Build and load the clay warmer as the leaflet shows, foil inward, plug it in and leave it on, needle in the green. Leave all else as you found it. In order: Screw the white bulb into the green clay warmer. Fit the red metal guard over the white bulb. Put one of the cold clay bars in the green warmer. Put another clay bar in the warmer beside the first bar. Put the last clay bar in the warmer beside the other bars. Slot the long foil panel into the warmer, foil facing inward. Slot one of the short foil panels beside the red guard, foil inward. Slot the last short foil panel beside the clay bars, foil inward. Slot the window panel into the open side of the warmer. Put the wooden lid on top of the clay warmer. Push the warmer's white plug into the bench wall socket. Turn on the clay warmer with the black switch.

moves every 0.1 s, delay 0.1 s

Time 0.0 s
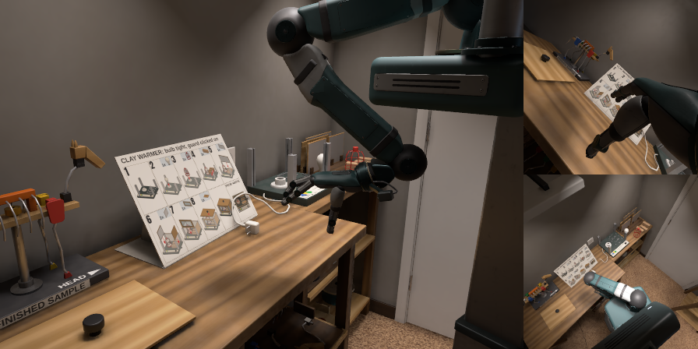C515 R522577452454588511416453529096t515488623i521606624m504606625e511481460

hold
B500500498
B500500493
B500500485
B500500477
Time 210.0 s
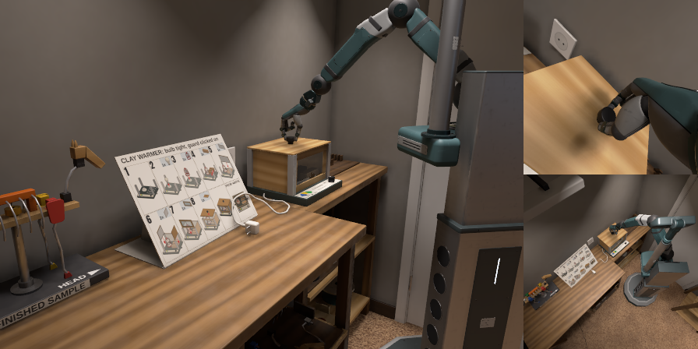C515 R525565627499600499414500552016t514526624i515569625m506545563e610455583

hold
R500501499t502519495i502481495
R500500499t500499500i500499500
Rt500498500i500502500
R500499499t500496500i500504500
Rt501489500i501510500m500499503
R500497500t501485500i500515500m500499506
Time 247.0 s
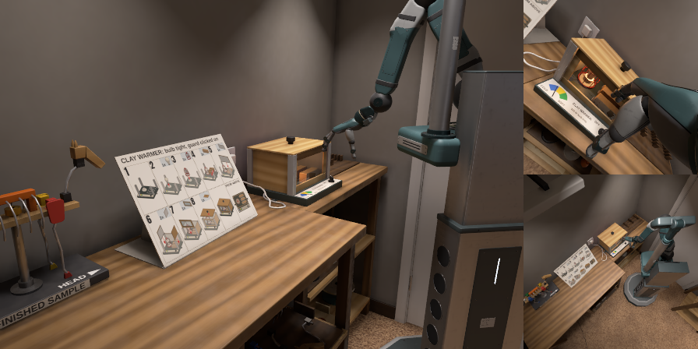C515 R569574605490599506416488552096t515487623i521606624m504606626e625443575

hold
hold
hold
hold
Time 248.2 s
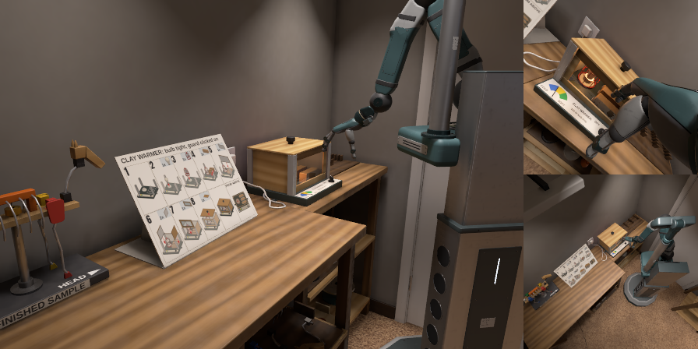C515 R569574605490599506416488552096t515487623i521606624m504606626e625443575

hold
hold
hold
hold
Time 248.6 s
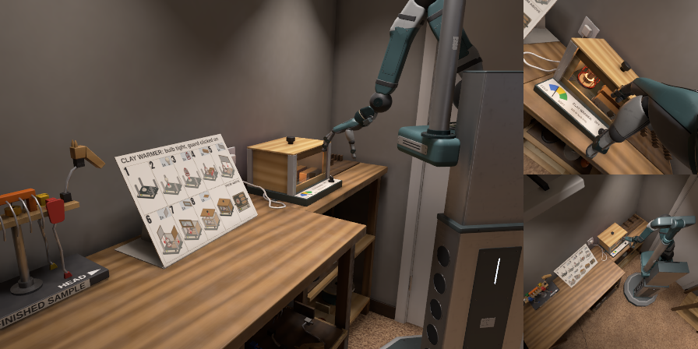C515 R569574605490599506416488552096t515487623i521606624m504606626e625443575

hold
hold
hold
hold
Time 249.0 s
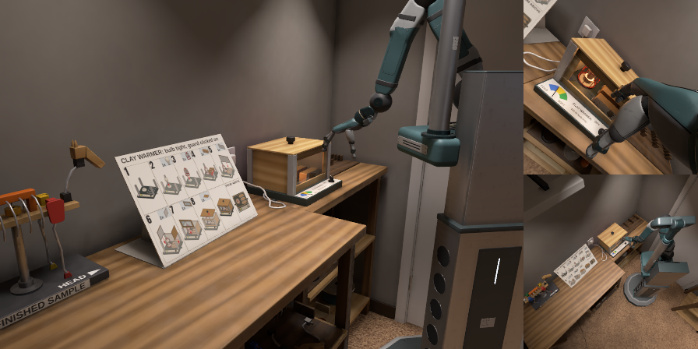C515 R569574605490599506416488552096t515487623i521606624m504606626e625443575

hold
hold
hold
hold
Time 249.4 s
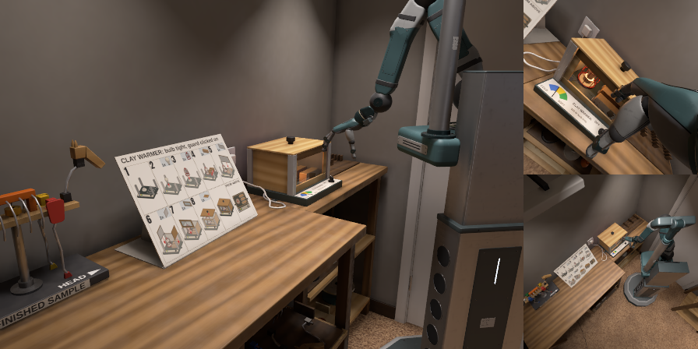C515 R569574605490599506416488552096t515487623i521606624m504606626e625443575

hold
hold
hold
hold
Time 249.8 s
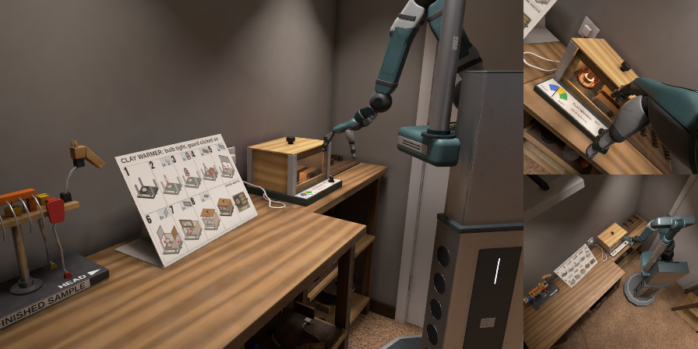C515 R569574605490599506416488552096t515487623i521606624m504606626e625443575

hold
hold
hold
hold
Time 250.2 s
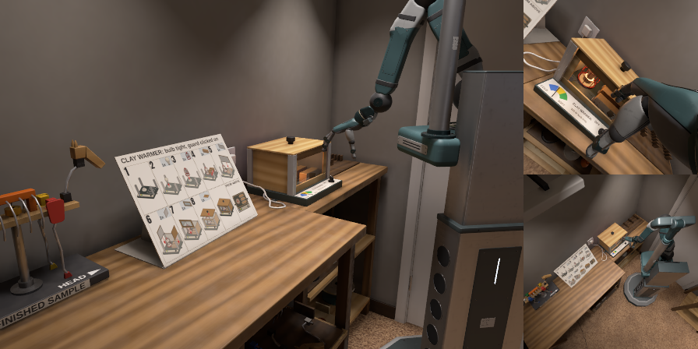C515 R569574605490599506416488552096t515487623i521606624m504606626e625443575

hold
hold
hold
hold
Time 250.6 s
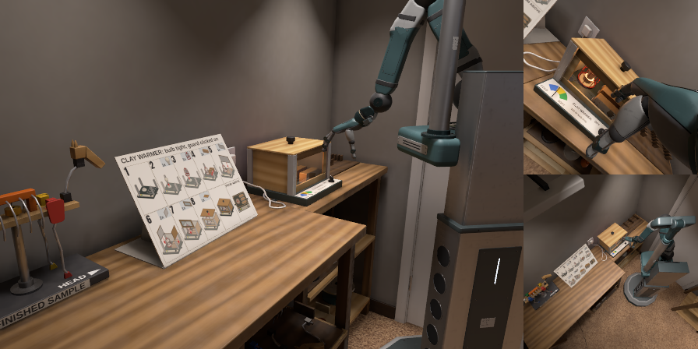C515 R569574605490599506416488552096t515487623i521606624m504606626e625443575

hold
hold
hold
hold
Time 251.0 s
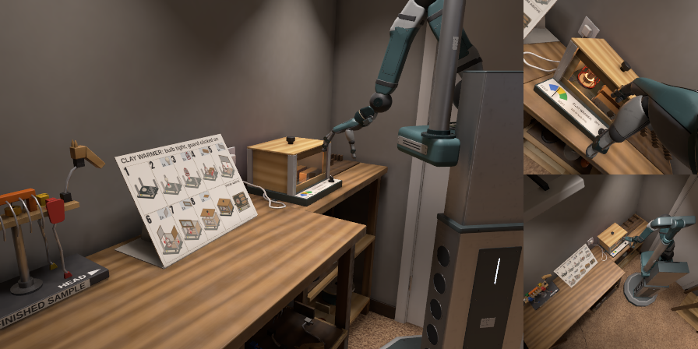C515 R569574605490599506416488552096t515487623i521606624m504606626e625443575

hold
hold
hold
hold
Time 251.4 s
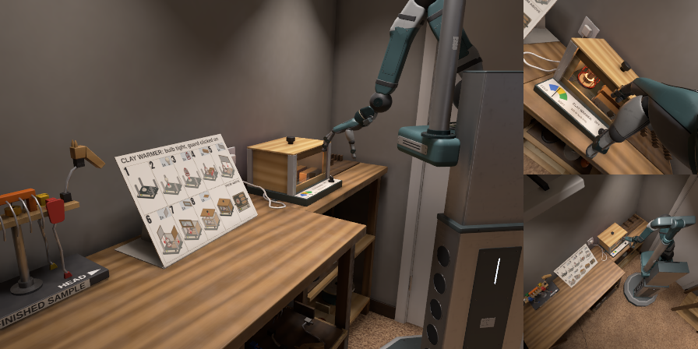C515 R569574605490599506416488552096t515487623i521606624m504606626e625443575

hold
hold
hold
hold
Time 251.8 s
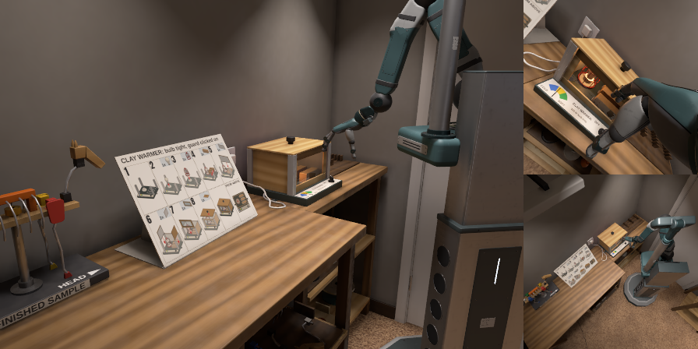C515 R569574605490599506416488552096t515487623i521606624m504606626e625443575

hold
hold
hold
hold
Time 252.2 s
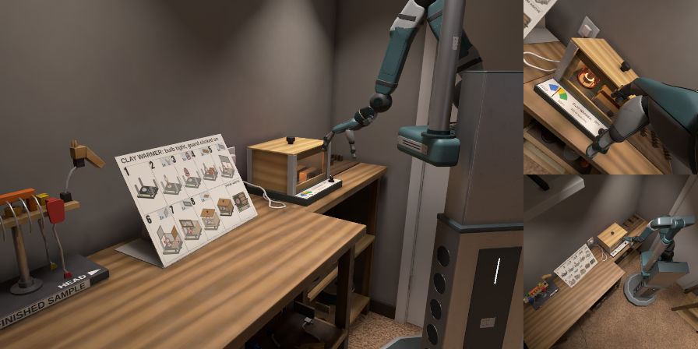C515 R569574605490599506416488552096t515487623i521606624m504606626e625443575

hold
hold
hold
hold
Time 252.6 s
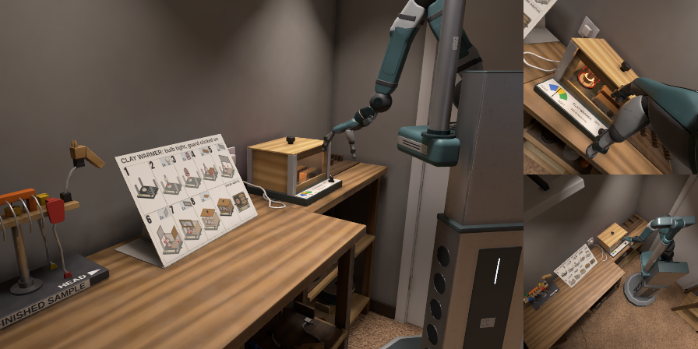C515 R569574605490599506416488552096t515487623i521606624m504606626e625443575

hold
hold
hold
hold
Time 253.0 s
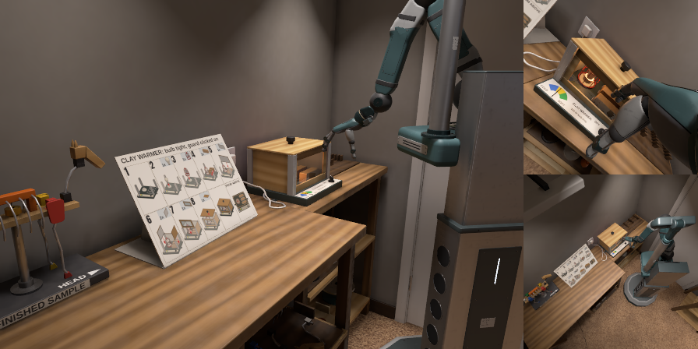C515 R569574605490599506416488552096t515487623i521606624m504606626e625443575

hold
hold
hold
hold
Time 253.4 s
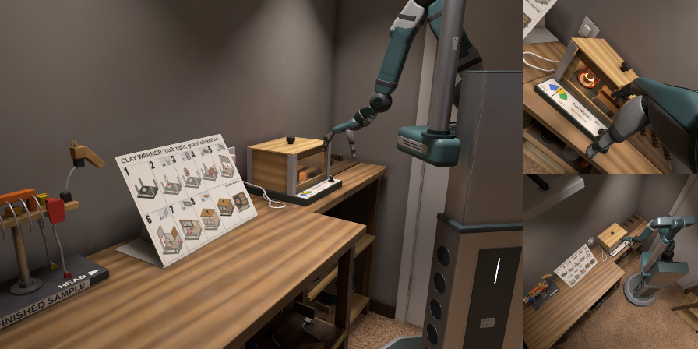C515 R569574605490599506416488552096t515487623i521606624m504606626e625443575

hold
hold
hold
hold
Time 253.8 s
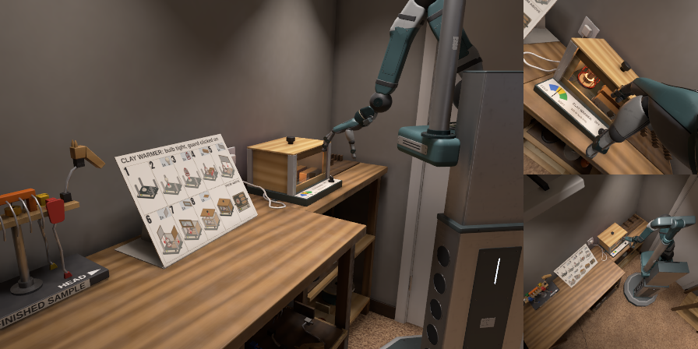C515 R569574605490599506416488552096t515487623i521606624m504606626e625443575

hold
hold
hold
hold
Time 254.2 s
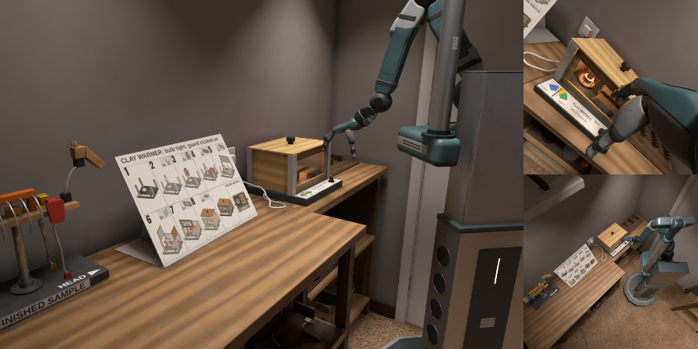C515 R569574605490599506416488552096t515487623i521606624m504606626e625443575

hold
hold
hold
hold
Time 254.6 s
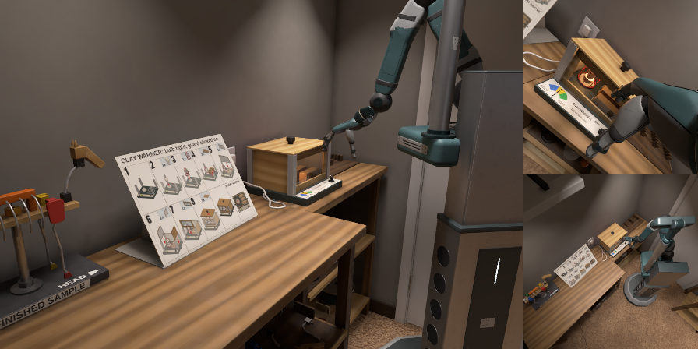C515 R569574605490599506416488552096t515487623i521606624m504606626e625443575

hold
hold
hold
hold
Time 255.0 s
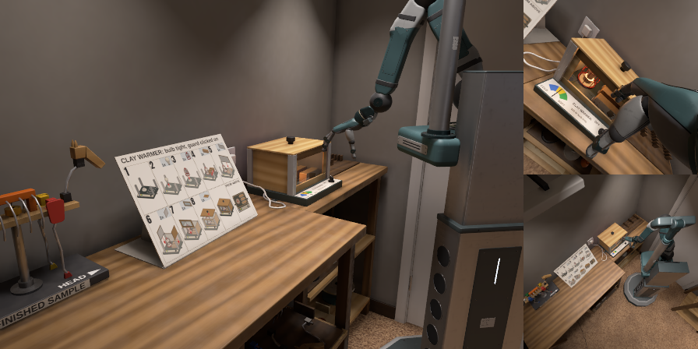C515 R569574605490599506416488552096t515487623i521606624m504606626e625443575

hold
hold
hold
hold
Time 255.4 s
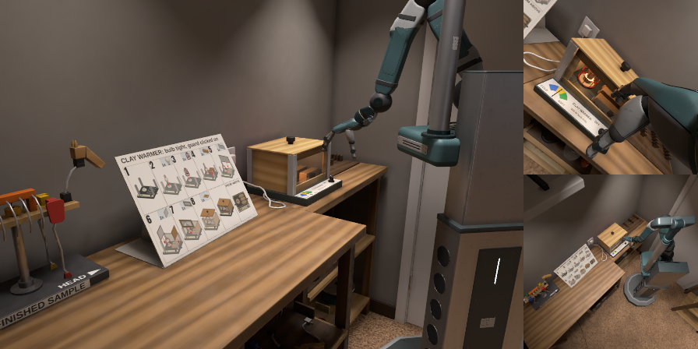C515 R569574605490599506416488552096t515487623i521606624m504606626e625443575

hold
hold
hold
hold
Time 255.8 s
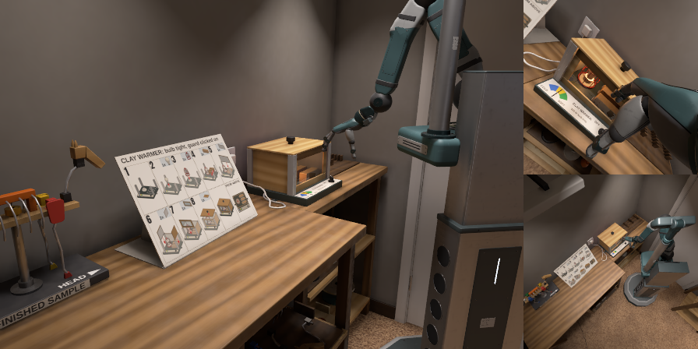C515 R569574605490599506416488552096t515487623i521606624m504606626e625443575

hold
hold
hold
hold
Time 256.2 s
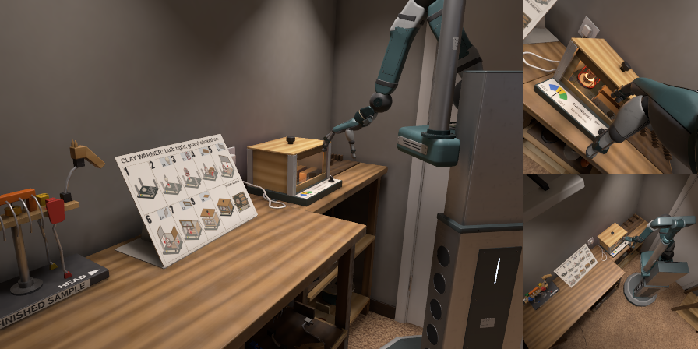C515 R569574605490599506416488552096t515487623i521606624m504606626e625443575

hold
hold
hold
hold
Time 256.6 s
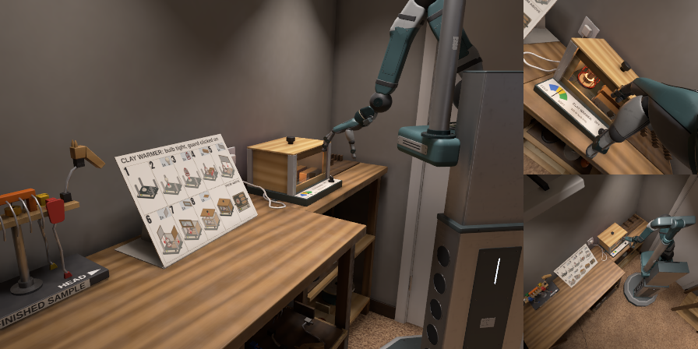C515 R569574605490599506416488552096t515487623i521606624m504606626e625443575

hold
hold
hold
hold
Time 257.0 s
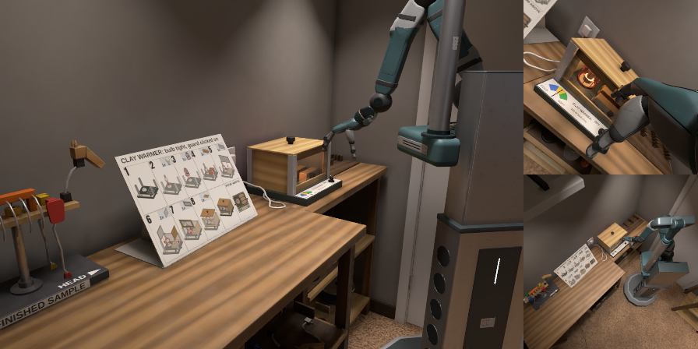C515 R569574605490599506416488552096t515487623i521606624m504606626e625443575

hold
hold
hold
hold
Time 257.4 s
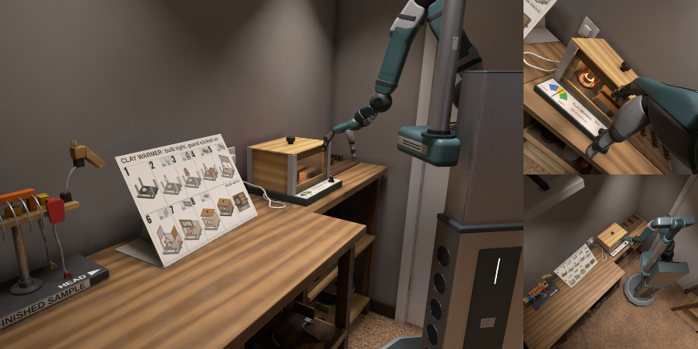C515 R569574605490599506416488552096t515487623i521606624m504606626e625443575

hold
hold
hold
hold
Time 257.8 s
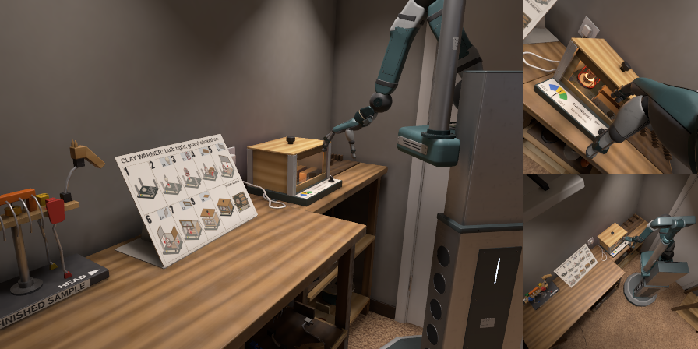C515 R569574605490599506416488552096t515487623i521606624m504606626e625443575

hold
hold
hold
hold
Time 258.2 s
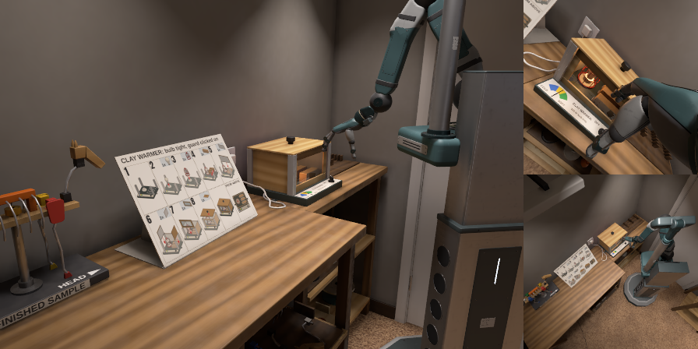C515 R569574605490599506416488552096t515487623i521606624m504606626e625443575

hold
hold
hold
hold
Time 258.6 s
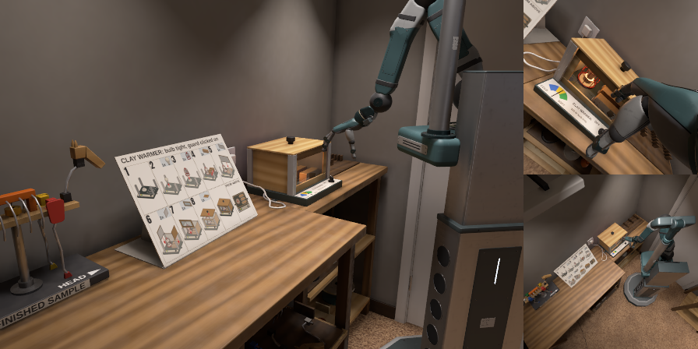C515 R569574605490599506416488552096t515487623i521606624m504606626e625443575

hold
hold
hold
hold
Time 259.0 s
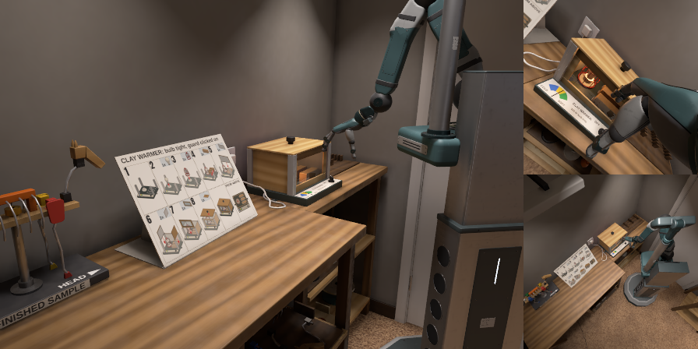C515 R569574605490599506416488552096t515487623i521606624m504606626e625443575

hold
hold
hold
hold
